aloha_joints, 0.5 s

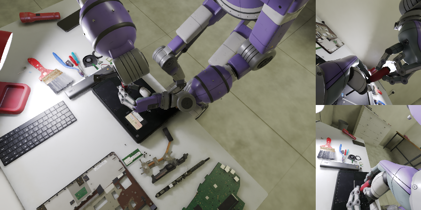R joints 114 4 -104 83 91 -106 -156, 433 -14 159, 3 2 -100, -53 -85 -3, 13, tips 15 34 123, 23 62 125, 6 63 125, -10 38 59. L joints 22 3 -11 85 124 -36 -42, 438 -16 106, 21 -98 -2, -98 -21 -5, 10, tips 16 -30 125, 21 -54 125, 4 -55 125, -10 -35 99. Torso joints 231. Base. Camera 655 340 788, -35 -30 -89, -76 65 8
[0.385, 0.058, -0.197, 1.485, 2.167, -0.629, -0.738, 0.10, 0.016, -0.030, 0.125, 0.021, -0.054, 0.125, 0.004, -0.055, 0.125, -0.010, -0.035, 0.099, 1.987, 0.078, -1.818, 1.447, 1.583, -1.851, -2.721, 0.14, 0.015, 0.034, 0.123, 0.023, 0.062, 0.125, 0.006, 0.063, 0.125, -0.010, 0.038, 0.059, 0.231, 0.000, 0.000, 0.000]

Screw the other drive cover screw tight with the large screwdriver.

[0.386, 0.058, -0.197, 1.483, 2.167, -0.629, -0.739, 0.10, 0.015, -0.030, 0.125, 0.021, -0.054, 0.125, 0.004, -0.055, 0.125, -0.010, -0.035, 0.098, 1.968, 0.087, -1.802, 1.411, 1.610, -1.832, -2.661, 0.00, 0.018, 0.059, 0.113, 0.021, 0.050, 0.121, 0.006, 0.049, 0.119, -0.010, 0.038, 0.059, 0.231, 0.000, 0.000, 0.000]
